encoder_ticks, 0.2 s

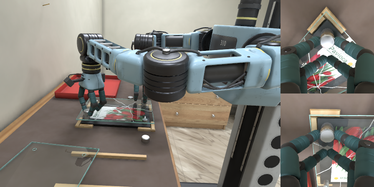R joints 83 35 -85 119 85 -94 -8, 376 -74 818, 0 0 -100, -1 100 0, 19, tips 19 -18 131, 19 18 131, -19 6 127, -19 -7 127. L joints 82 14 -79 69 -101 95 7, 546 50 818, 0 0 -100, 69 -73 0, 19, tips 18 17 131, 19 -18 131, -19 -6 127, -19 7 127. Torso joints 561. Base. Camera 409 670 1118, -4 -94 -35, -100 2 7
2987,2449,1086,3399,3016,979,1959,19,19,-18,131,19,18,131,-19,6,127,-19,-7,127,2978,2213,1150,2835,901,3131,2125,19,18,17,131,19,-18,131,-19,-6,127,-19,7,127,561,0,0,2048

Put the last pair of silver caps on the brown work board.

3000,2424,1075,3390,3023,984,1573,4,19,-6,127,19,1,125,-19,1,125,-19,-2,125,2967,2179,1177,2782,872,3142,2504,4,18,10,129,19,-7,127,-19,-7,127,-19,8,127,562,0,0,2048
